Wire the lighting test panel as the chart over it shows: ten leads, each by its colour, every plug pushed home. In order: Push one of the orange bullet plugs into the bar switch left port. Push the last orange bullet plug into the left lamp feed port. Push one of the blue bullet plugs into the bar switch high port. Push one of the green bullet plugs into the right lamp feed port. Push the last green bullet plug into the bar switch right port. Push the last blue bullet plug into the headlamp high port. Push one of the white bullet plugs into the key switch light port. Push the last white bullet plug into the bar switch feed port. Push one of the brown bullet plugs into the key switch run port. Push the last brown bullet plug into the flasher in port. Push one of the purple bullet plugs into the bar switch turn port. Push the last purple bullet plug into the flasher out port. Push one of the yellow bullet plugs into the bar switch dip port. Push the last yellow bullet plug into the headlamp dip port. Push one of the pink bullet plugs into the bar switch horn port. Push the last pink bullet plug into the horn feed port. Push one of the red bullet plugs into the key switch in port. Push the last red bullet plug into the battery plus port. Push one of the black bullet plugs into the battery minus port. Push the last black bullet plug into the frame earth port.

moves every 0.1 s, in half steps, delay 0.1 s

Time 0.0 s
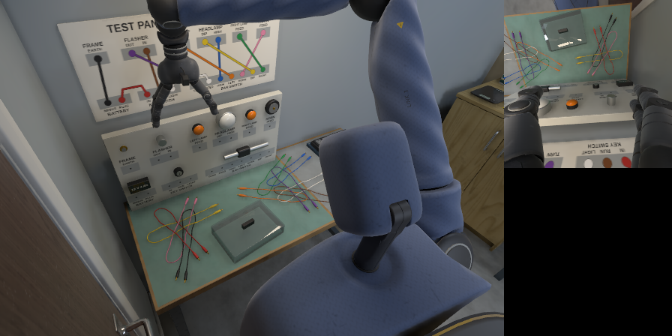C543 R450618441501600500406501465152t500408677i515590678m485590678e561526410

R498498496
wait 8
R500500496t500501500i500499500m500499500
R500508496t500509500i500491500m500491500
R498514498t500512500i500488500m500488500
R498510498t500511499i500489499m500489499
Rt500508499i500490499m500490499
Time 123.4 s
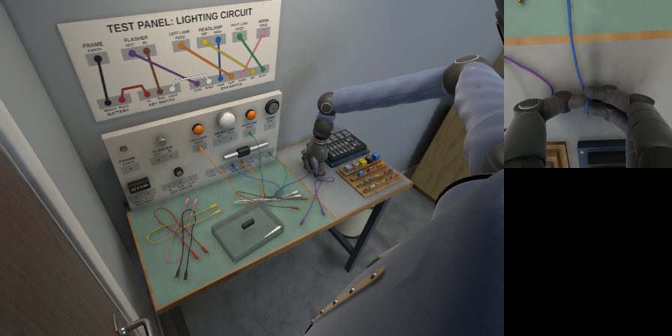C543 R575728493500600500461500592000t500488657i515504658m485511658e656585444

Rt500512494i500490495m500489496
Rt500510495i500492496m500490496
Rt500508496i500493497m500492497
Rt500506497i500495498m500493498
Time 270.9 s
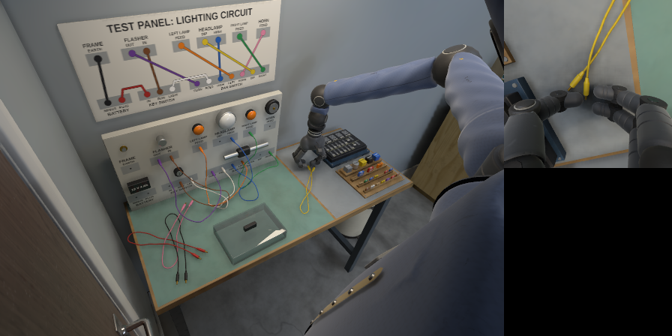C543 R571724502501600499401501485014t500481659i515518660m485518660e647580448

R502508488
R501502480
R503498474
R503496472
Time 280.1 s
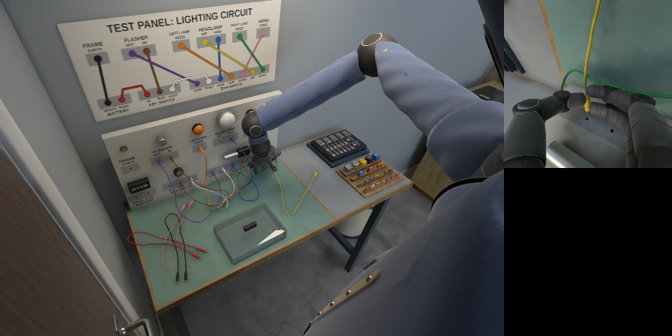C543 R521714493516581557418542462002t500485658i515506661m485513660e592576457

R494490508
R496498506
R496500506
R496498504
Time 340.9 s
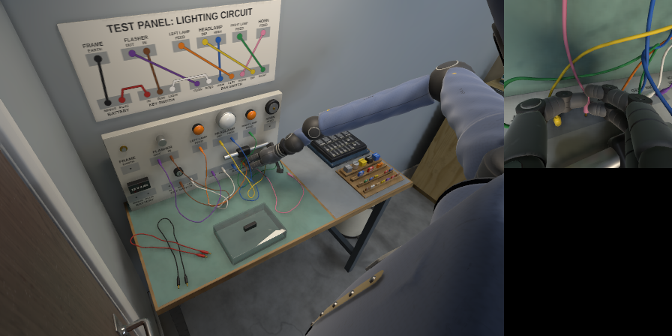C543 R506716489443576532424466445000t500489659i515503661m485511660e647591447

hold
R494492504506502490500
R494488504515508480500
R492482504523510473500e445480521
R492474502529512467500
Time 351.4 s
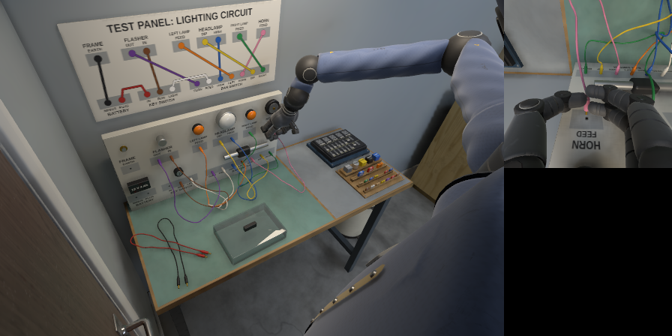C543 R528678497481591537411500454000t500487659i515505660m485511661e648570448

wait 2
R494492504
R490488510
R492492510
R494498506
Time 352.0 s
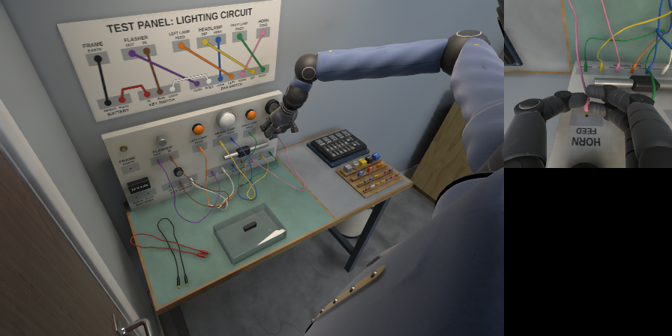C543 R526677499481591537411500454000t500487659i515505660m485511661e646570449

R494500504
R496500504t500514491i500488493m500487493
R496500504t500515490i500487492m500486492
R494498506t500518488i500485490m500484490
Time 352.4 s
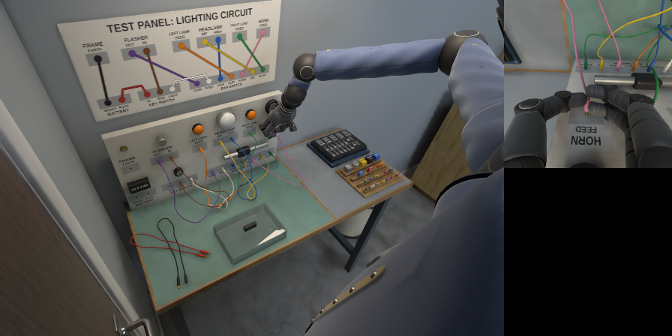C543 R526678500481591537411500454000t500487659i515505661m485511661e645570449

Rt500519487m500483490
Ri500485489
Rt500519487i500484489m500482490
hold
Rt500520486m500481489
R496492504504502502500i500484488
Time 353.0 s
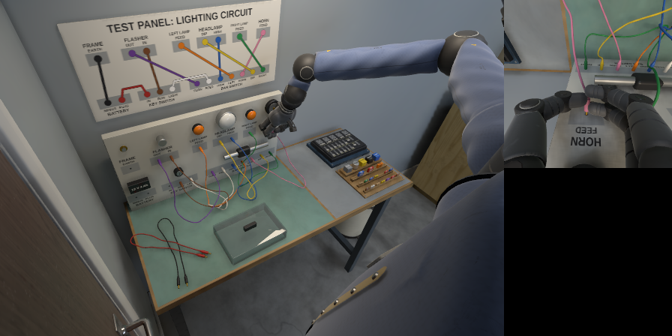C543 R526678501481591537411500454000t500487659i515504661m485511661e645571449

R496488502506502504500t500521485i500483488
R496484504508502504500
R494478504510504506500t500522484i500482487m500479487
R492474504512508506500
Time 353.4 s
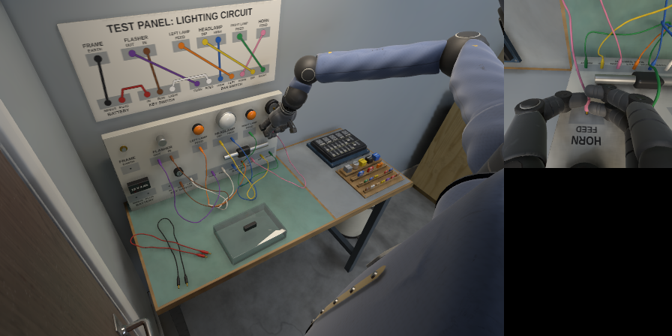C543 R526678501480589542411501455000t500488659i515504661m485511662e647571448

R490472506512510506500t500523483i500482487m500478485
R486474510508508506500
R484482514504508502500t500524482i500482488m500476484
R484492514502508500500t500525480i500482488m500477484
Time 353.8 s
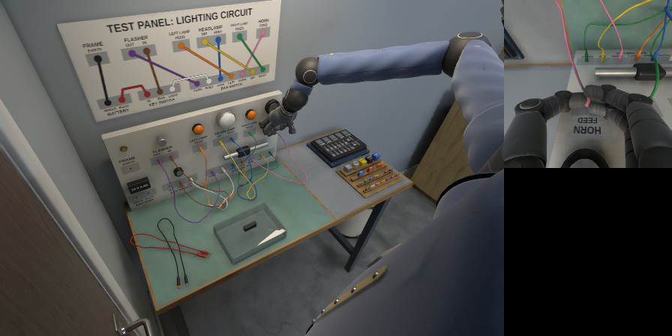C543 R525674501479585548408500460000t500487660i515502659m485511662e647571448

R480492517502508502500t500526480m500489494
R480492517
hold
Rt500527479i500481488m500489492
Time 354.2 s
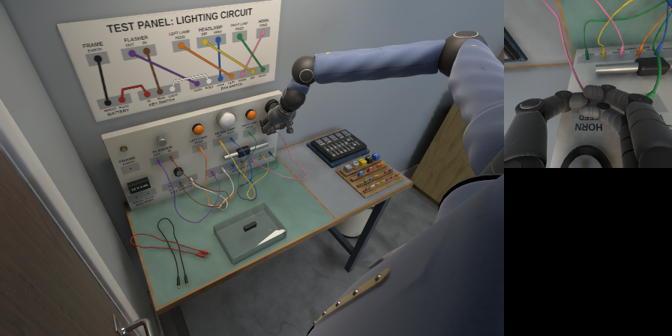C543 R525674502482585549406500466000t500487660i515502658m485498656e644571449

hold
hold
R488494510
R496494500e512496498
R498496496t500523482i500485490m500494494
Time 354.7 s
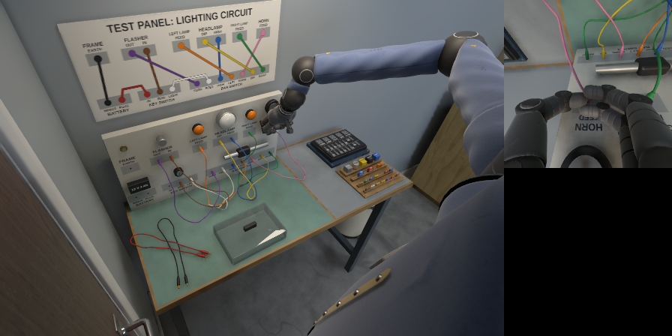C543 R525674502482585550406500466000t500488660i515502658m485497656e645571449

R498496496t500510491i500499497m500506500
Rt500497498i500512501m500517504
Rt500493500i500515502m500519505
Rt500492500i500514503
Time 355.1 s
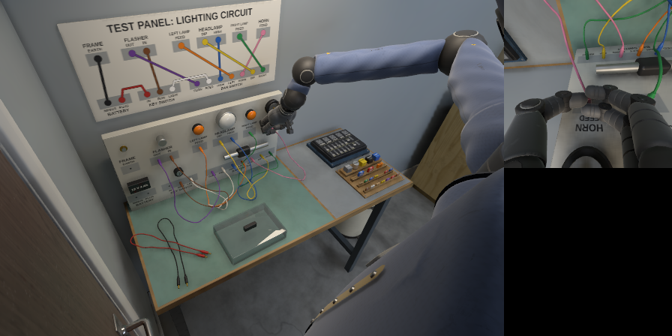C543 R525675502482585550406500466000t500487659i515506658m485503656e645570449

Ri500508502
Rt500498499i500502500
hold
R500492494t500501500
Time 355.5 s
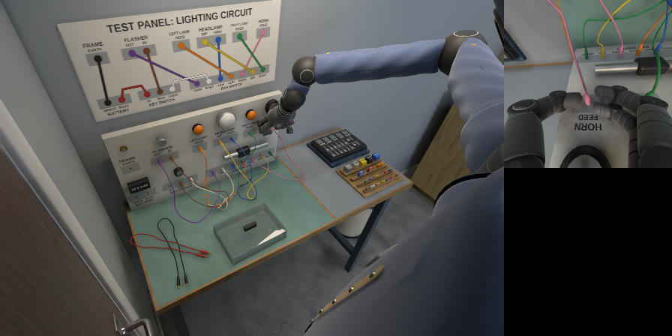C543 R525674502482585550406500465016t500480659i515519660m485517660e646570449

R502488490
R505478476496500498500
R511468462492500496500
R500468440488498494500
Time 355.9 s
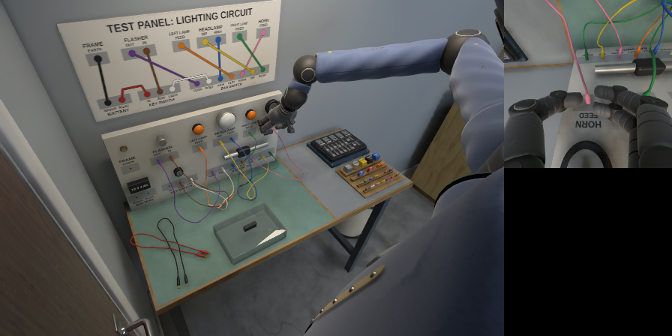C543 R526672500482585549406500465015t500481659i515518660m485518660e646569449

R486476418482494492500
R471490403480480491500e474484509
R465506393482462490500
R469518385488444490500
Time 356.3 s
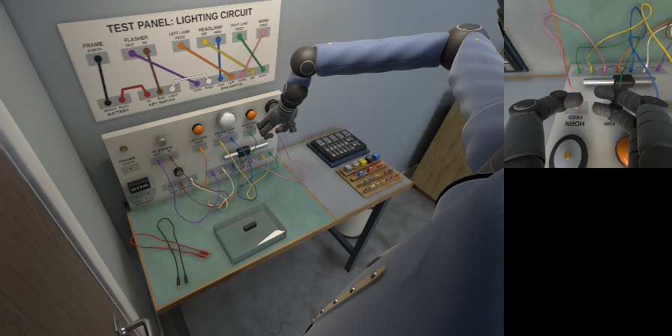C543 R522668480482592535411500455015t500481659i515518660m485518660e643566450

R479526385492426492500
R475530393492416492500e514516496
R464530407492410492500
R448532421494406492500
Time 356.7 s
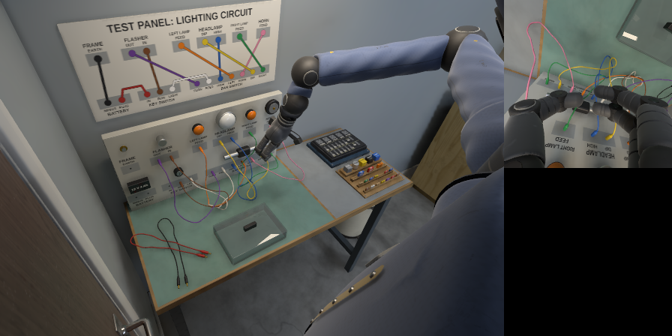C543 R517673459475595520442501419015t500481659i515518660m485518660e644568449

R440534432496404492500e442508517
R436534436498404492500
R436534436500404492500
R438534434502404492500e393502521
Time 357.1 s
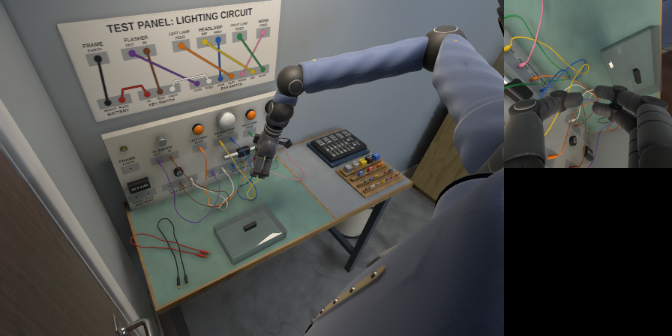C543 R503683441476597495521500402015t500481659i515518660m485518660e624570455

R440532436506406492500e380494517
R438532436508406494500e372492511
R438532434506406494500e364494504
R438532434508406496500e364496496
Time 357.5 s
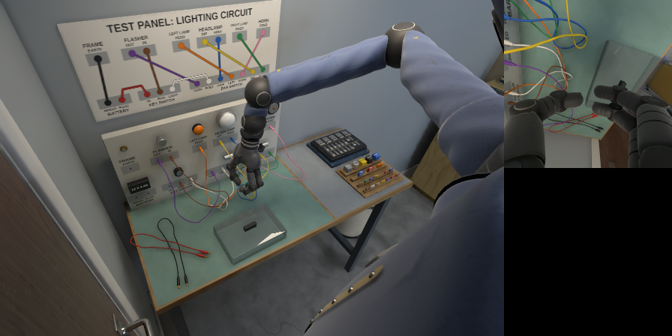C543 R492690429488598486575500434015t500481659i515518660m485518660e603568457

R438534434510406498500e366494489
R440532434510404500500e365498479
R440530434510406500500e371496475
R442534431510406502500e379498471
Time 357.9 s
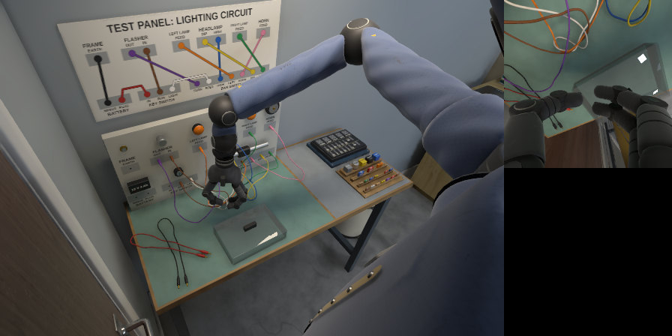C543 R477699413502599489599500511015t500481659i515518660m485518660e564566454

R440532432508406506500e387496465
R444534427508406506500
R448532425508408508500
R454534431504418508500
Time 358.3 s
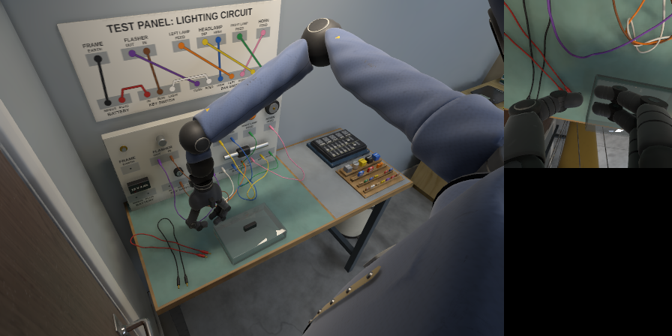C543 R464707398504600497566500575015t500481659i515518660m485518660e540566445

R467540447502434506500
R479544465502458506500
R492546482502480504500
R496538492500494502500
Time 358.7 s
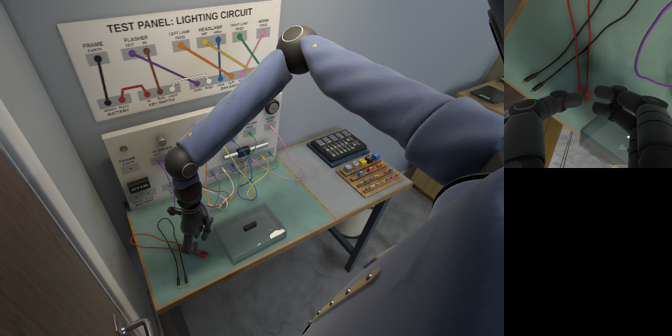C543 R457715389501600500530500595015t500481659i515518660m485518660e531569441

R500526496
R500514498
R500502498
hold
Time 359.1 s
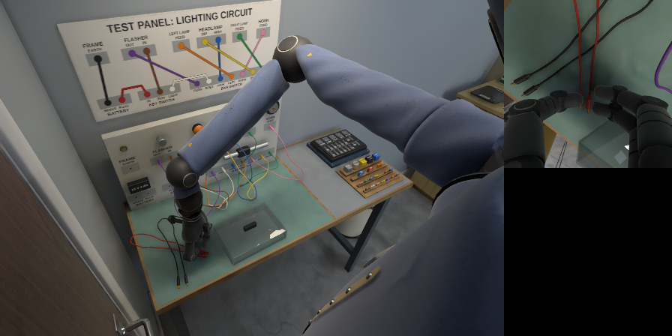C543 R457722388500600500528500596015t500481659i515518660m485518660e529574440

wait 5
R500498498
hold
hold
R494504510514500496500
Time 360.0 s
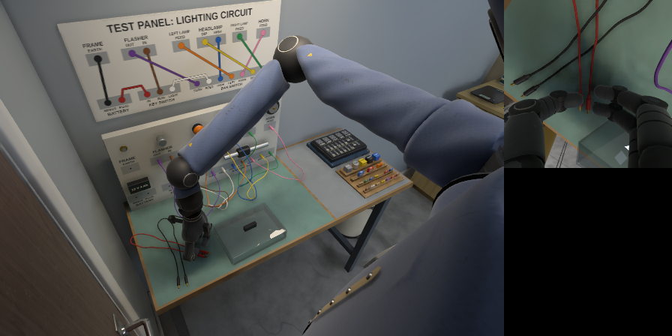C543 R457722388500600500528500596015t500481659i515518660m485518660e530574440

R491512520526498491500e429490460
R490516512522498493500
R494518502514500498500
R500512494
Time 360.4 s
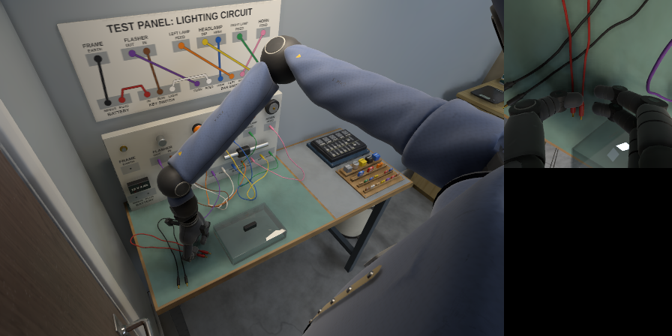C543 R455724392504599512527487595015t500481659i515518660m485518660e520573434

R502502486
R499500474
R495500462
R495496460t500498501
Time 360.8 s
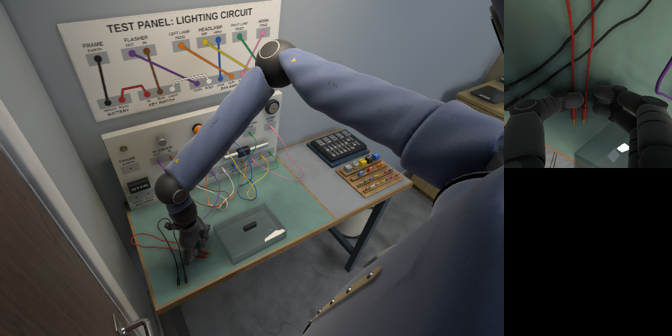C543 R455726389504599514527485595013t500482658i515518660m485518660e516575432

R497492468
R504484490
R512480510498500500500
R523484519496500500500
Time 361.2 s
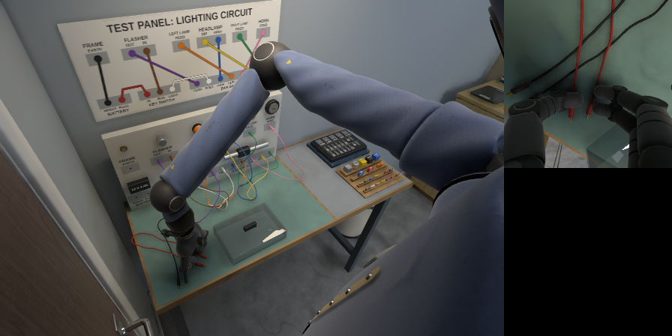C543 R455725384504599515527484595015t500481659i515518660m485518660e514574431

R529490519494502500500
R520496511
hold
hold
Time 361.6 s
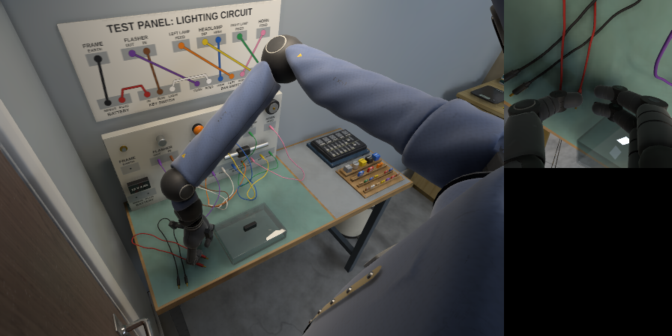C543 R460723388504599511528488595015t500480659i515518660m485518660e521572436

hold
hold
hold
hold
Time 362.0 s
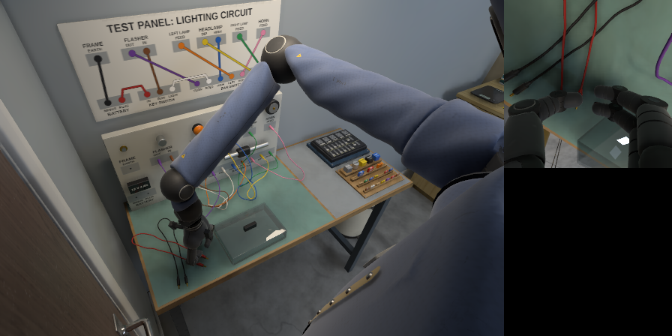C543 R460723388504599512528488595015t500480659i515518660m485518660e521572435

hold
hold
hold
hold
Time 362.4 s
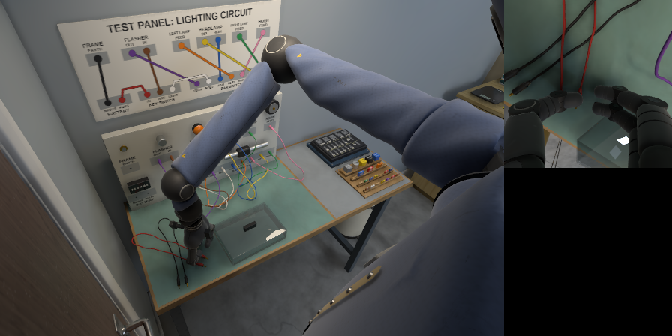C543 R460723388504599512528488595015t500480659i515518660m485518660e521572435

hold
hold
hold
hold
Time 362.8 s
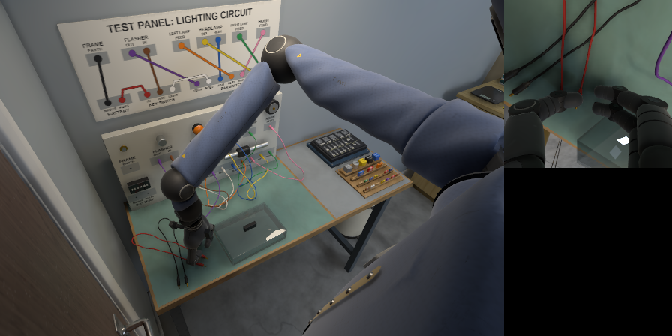C543 R460723388504599512528488595015t500480659i515518660m485518660e521572435

hold
hold
hold
hold
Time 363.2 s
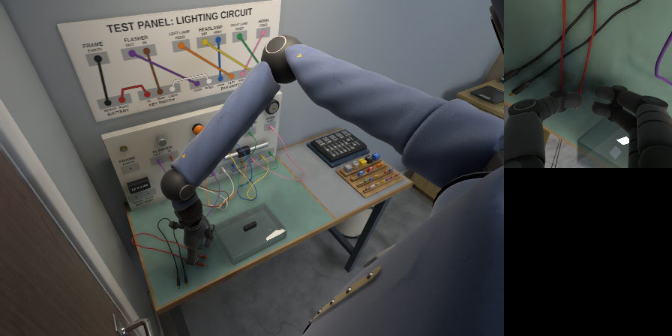C543 R460723388504599512528488595015t500480659i515518660m485518660e521572435

hold
hold
hold
R498496494500510500500
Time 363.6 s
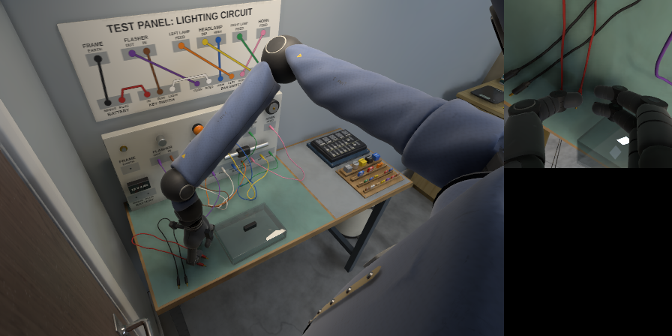C543 R460723388504599512528488595015t500480659i515518660m485518660e521572435

R498496492500524500500
R498498490500534500500
R498500488500540500500
R496498488500536500500
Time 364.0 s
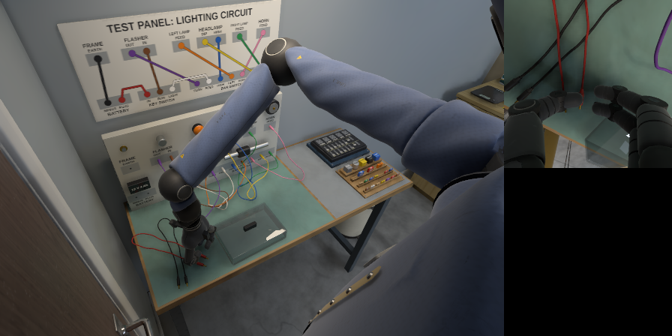C543 R460723387506599511543488590015t500480659i515518660m485518660e521574435

R498498490500528500500
R500498492500516500500
hold
hold
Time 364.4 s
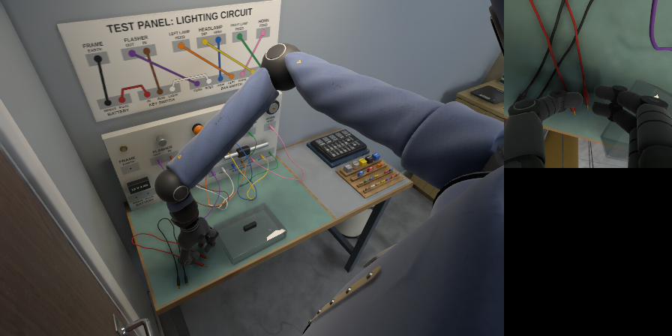C543 R459723385508599509561488578015t500480659i515518660m485518660e521577435

R496502500488484504500
R492508502476472509500
R496514502482480506500
R500518500
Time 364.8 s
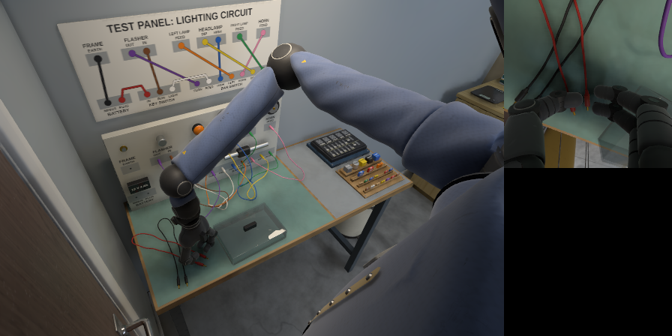C543 R458724386504600499551498586015t500480659i515518660m485518660e528579439

R498518496
R498512496
R500506496
Rt500504500i500497501m500496500
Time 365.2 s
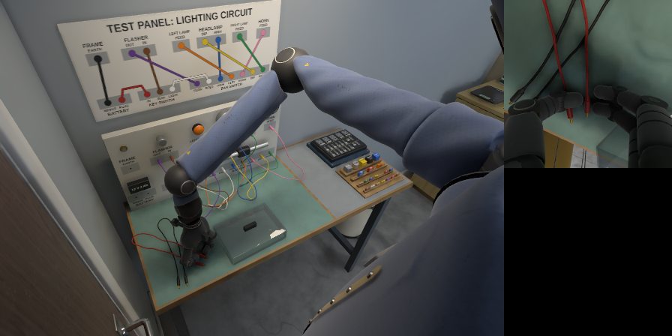C543 R458727385504600498550500587015t500481658i515518659m485518660e528581439

Rt500505500i500496501m500495500
R500506496i500496501m500495500
R500506496t500503501i500496501m500495500
Rt500503501i500496501m500495500
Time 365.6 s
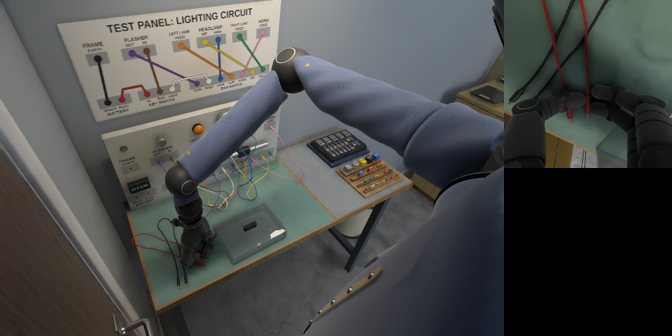C543 R458728385503600498550500586006t500485658i515514659m485513660e528581439

Rt500498500i500496501m500501500
Rt500497500i500496501
Ri500496501
hold
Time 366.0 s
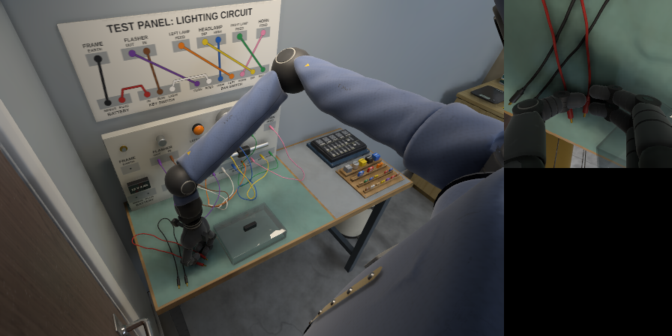C543 R458728385503600498550500586004t500485658i515511659m485512659e529581439

Ri500497501
Ri500497502
Ri500497502
Ri500497502
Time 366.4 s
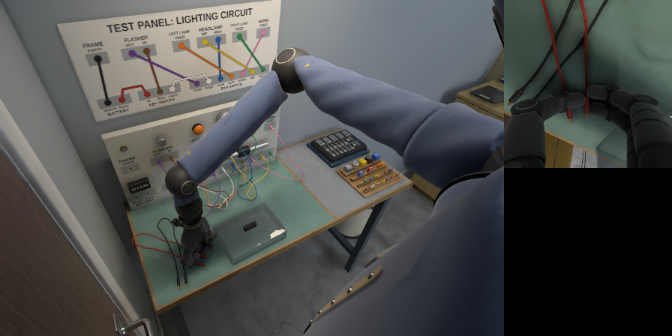C543 R458728386503600499550500586003t500484657i515507658m485513659e529581439

Ri500497501
Rt500503500i500500501m500498500
hold
hold
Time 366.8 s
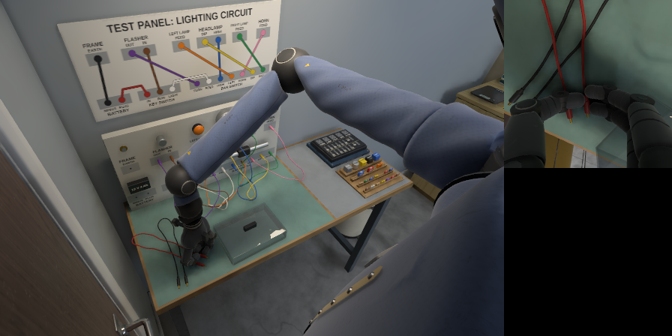C543 R458728386503600498550500586002t500484657i515504659m485513659e529581439

hold
R500500496
R500490496
R500470496500504500500t500503499i500499500e504478504
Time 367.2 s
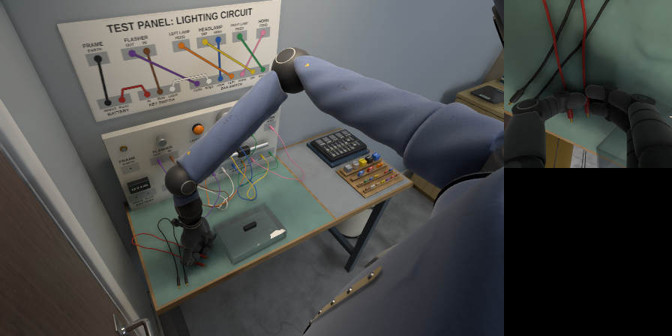C543 R458728385503600498550500587001t500485658i515505659m485513660e529581439

R498448498500514500500i500498499m500498499
R492436498500532500500t500503499i500497499m500497499
R488436498500550500500t500504499
R482442496502566502500t500504498i500496498m500496498
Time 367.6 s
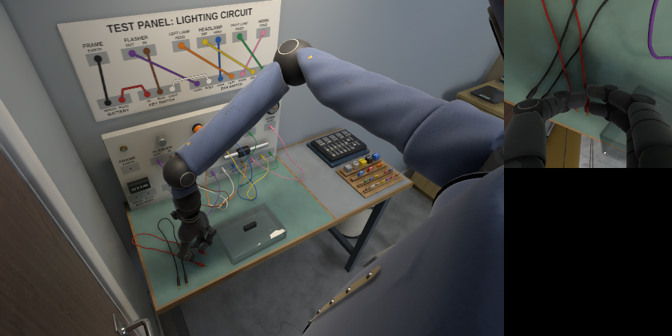C543 R457716385502600498565500576000t500486658i515505660m485512660e531574441

R480448497502574502500t500505498
R480452499502576500500t500505497i500495497m500495498e502496502
R478452499502578500500t500506497e500492500
R476458501502578500500i500495497m500494498
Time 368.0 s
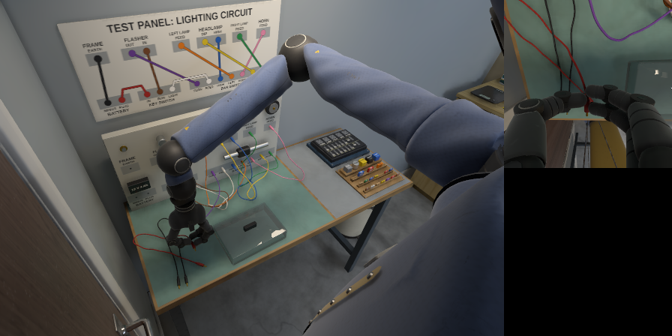C543 R452705385500600499596500529000t500487658i515505660m485512660e533573442

R474466507500576498500t500507496i500494497
R474480511498576498500t500508496m500494497
R470486517498578500500i500494497m500493497
R470492519498578502500t500509495i500493496e494492498
